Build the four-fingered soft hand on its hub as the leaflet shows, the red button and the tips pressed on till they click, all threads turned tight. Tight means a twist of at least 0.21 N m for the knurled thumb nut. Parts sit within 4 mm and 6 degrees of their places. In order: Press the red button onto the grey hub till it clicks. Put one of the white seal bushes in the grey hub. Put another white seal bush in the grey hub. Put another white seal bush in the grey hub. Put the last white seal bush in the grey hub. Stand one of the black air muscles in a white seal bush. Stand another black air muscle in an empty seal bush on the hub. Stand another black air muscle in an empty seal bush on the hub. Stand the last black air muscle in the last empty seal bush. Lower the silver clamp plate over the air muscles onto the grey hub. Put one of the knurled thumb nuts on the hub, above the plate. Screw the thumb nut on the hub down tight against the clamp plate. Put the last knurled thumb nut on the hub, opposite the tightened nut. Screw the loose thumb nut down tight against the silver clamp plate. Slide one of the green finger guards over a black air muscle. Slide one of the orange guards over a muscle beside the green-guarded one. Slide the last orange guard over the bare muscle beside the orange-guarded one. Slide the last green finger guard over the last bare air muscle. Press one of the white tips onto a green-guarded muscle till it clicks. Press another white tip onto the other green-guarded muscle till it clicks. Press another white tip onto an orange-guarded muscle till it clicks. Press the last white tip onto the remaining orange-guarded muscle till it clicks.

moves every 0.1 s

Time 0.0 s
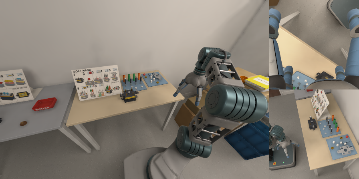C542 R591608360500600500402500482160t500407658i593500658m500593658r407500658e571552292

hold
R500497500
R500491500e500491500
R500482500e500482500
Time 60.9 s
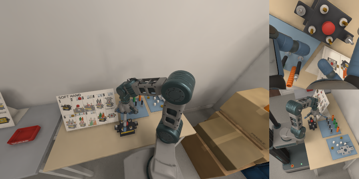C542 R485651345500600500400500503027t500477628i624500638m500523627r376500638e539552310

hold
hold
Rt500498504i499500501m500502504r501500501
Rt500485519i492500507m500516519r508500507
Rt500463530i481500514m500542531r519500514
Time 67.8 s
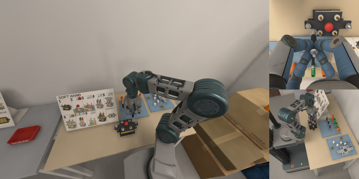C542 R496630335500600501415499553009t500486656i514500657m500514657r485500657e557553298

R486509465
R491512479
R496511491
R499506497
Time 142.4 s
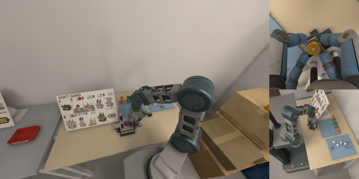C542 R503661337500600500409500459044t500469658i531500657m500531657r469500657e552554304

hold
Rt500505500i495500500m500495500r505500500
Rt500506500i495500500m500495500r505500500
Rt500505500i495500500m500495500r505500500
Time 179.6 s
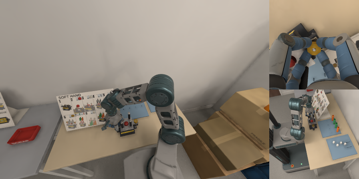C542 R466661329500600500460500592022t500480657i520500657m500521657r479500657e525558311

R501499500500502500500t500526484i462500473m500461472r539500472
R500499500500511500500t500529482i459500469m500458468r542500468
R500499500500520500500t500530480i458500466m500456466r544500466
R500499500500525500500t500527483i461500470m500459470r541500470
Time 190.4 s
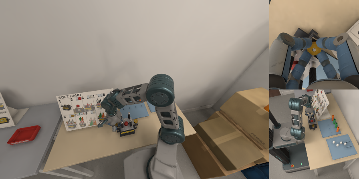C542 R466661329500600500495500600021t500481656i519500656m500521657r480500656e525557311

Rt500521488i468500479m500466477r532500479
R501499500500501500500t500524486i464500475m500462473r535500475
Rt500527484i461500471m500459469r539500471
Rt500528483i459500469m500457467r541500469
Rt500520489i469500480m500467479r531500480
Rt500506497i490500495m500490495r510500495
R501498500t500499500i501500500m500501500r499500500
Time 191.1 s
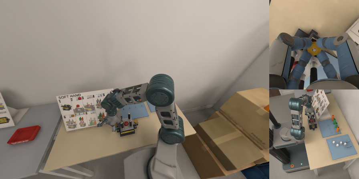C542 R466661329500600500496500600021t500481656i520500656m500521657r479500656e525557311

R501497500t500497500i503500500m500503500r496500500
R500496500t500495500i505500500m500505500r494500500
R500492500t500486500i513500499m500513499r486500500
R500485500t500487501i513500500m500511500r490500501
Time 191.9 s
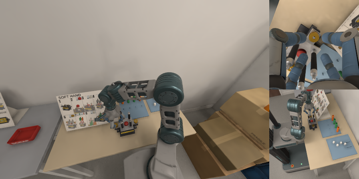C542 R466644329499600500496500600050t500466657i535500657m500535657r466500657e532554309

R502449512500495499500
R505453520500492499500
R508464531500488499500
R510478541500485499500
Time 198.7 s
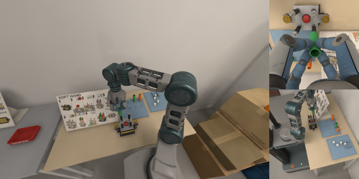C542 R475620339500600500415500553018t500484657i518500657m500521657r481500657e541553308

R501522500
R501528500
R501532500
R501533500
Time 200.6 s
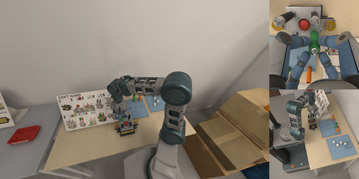C542 R476641338500600500415500553040t500472657i528500658m500531657r471500657e538554309

R501474502t500489500i510500500m500507500r490500500
R504466507m500501500r497500500
R512474523
R521489539
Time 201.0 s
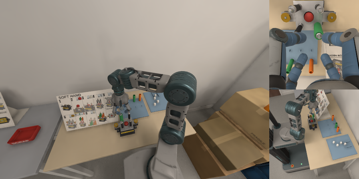C542 R479630345500600500415500553051t500465657i535500658m500535657r465500657e541553309

R526502548e503506512
R527509549
R527513548
R525515548
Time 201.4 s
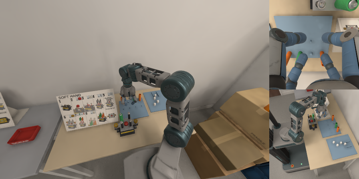C542 R489633363500600499415500553051t500465657i535500658m500535657r465500657e541556315

R525516548
R526516548
R526517548
R525518548
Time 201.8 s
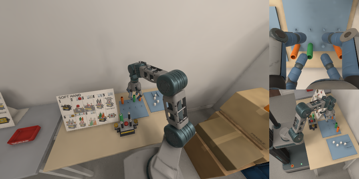C542 R501641386500600499415501553051t500465657i535500658m500535657r465500657e540560326

R525518547
R524519546
R522520543
R519519538
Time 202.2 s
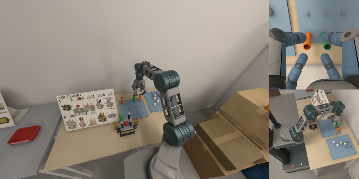C542 R511649405500600499415501553051t500465657i535500658m500535657r465500657e539567339

R513516526
R507512515
R502506506
hold
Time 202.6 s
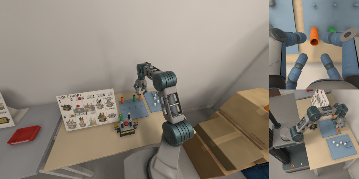C542 R514653411500600499415500553051t500465657i535500658m500535657r465500657e539572345

hold
R500500500
R500501500t500504500i495500500m500496500r505500500
R500505500
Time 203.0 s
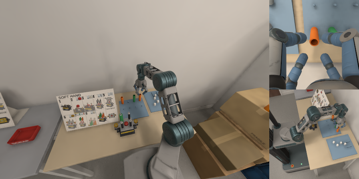C542 R514654411500600500415500553047t500467657i533500658m500533657r467500657e539571345

R499510500t500504500i495500500r505500500
R499518500t500504500i495500500m500496500r505500500
R500523500t500504500i495500500m500496500r505500500e501510504
R500520500t500504500i495500500r505500500
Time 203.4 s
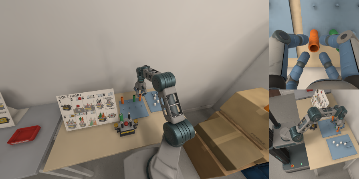C542 R514661411500600500415500553038t500472657i527500658m500529657r473500657e539574346

R500513500t500504500i495500500m500496500r505500500
R499506500t500504500i495500500m500496500r505500500
Rt500504500i495500500r505500500
Rt500504500i495500500m500496500r505500500
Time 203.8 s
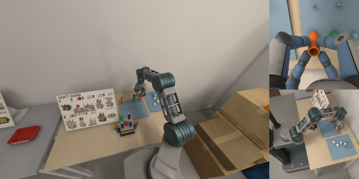C542 R513664411500600500415500553030t500476657i522500658m500525657r478500657e539575347

Rt500504500i495500500m500496500r505500500
Rt500505500i499500500m500496500r501500500
Rt500505500m500496500
Rt500499500m500496500r500500499
R500501500t500503498i493500497m500497498r507500497
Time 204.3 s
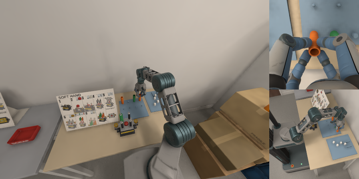C542 R513664411500600500415500553022t500480658i521500658m500521658r479500658e539575347

Rt500510495i483500492m500487493r517500492
Rt500517491i475500486m500478487r525500486
R500497500t500518491i472500484m500475486r528500484
R500490500
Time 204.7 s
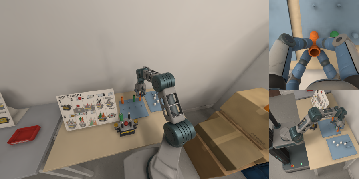C542 R513664411500600500415500553018t500482656i519500657m500519656r481500657e539575347

R499480497
R497469492
R494463483
R490461471
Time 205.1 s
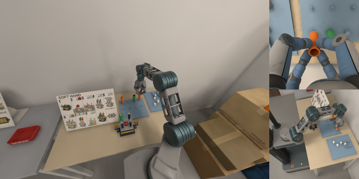C542 R512652407500600500415500553018t500482657i518500657m500519656r481500657e539570342

R488463463
R486465459
R485468458
R485469456
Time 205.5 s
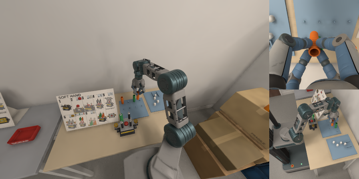C542 R507637391500600501415500553018t500482657i518500657m500519656r481500657e542560328

R484470455
R484471455
R484471455
R484472455
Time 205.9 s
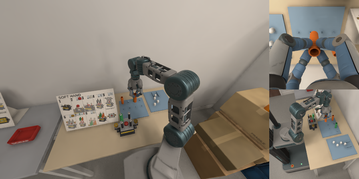C542 R501626374500600501415499553018t500482657i518500657m500519656r481500657e545554315

R483473454
R483474454
R483478455
R484485456
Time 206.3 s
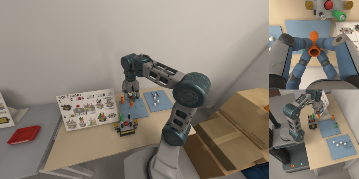C542 R493613352500600501415499553018t500482657i518500657m500519656r481500657e549552306

R488494465
R493504479
R496507491
hold
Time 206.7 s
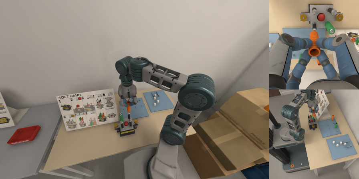C542 R490614342500600500415500553018t500482657i518500657m500519656r481500657e551552303

hold
hold
R500505501
R500509502
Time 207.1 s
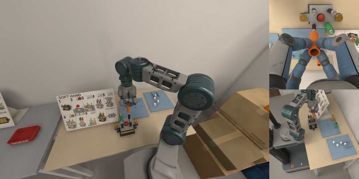C542 R490614342500600500415500553018t500482657i518500657m500519656r481500657e551552304

R500512501
R501513500
R500514500
R500515500
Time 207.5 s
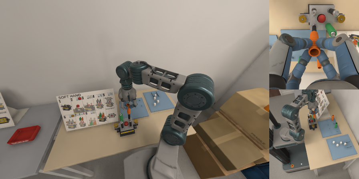C542 R490619342500600500415500553018t500482657i518500657m500519656r481500657e551552304

R500522500
R501528500
R501532500
R500533500
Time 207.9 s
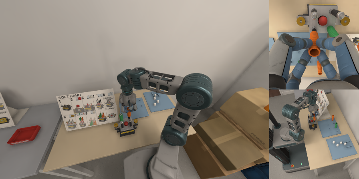C542 R490631342501600500415500553018t500482657i518500657m500519656r481500657e550552305

R500529500
R500523500
R500517500
R500513500
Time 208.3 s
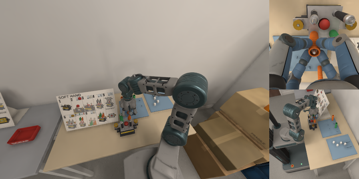C542 R490642342500600500415500553018t500482657i518500657m500519656r481500657e547552306

R501507500
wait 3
R500501500t500508496i486500493m500487494r514500493
R500500500t500500501i501500500m500500499r501500500
Rt500498500i502500500m500502500r498500500
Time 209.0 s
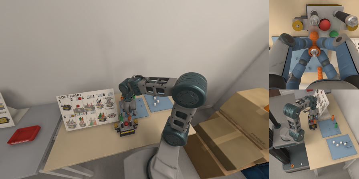C542 R490643342500600500415500553021t500481657i520500658m500521656r480500658e547552306

R500499500t500496500i504500500m500504500r496500500
R500494500t500489499i511500499m500511500r489500499
R500487500t500484500i516500500m500516501r484500500
R500476500t500488500i512500500m500511501r488500500
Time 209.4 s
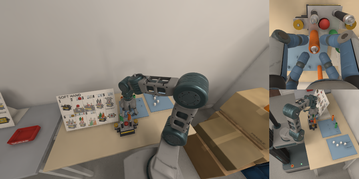C542 R490639342500600500415500553045t500468657i531500657m500532657r469500657e548552306

R499469503t500494501i506500500m500505501r494500500
R496473516500497500500
R494483531500494500500
R491498541500493500500e479507522
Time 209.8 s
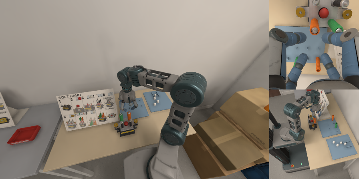C542 R488630351500600500412500548050t500465658i535500657m500535658r466500657e547552307

R490509545500492500500
R491515547500492500500
R489516549501491500500
R489517549501491500500
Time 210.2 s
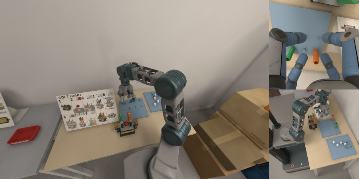C542 R484635368500600499408500539050t500465658i535500657m500534658r466500657e536557320

R490516548501492500500
R490516548501492500500
R489517548502491500500
R487518545502491500500
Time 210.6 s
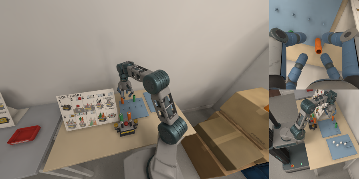C542 R479642391500600499403501525050t500465658i535500657m500534658r466500657e525565334

R484518540501492500500
R478520526501494500500
R474521512501495501500
R480518502
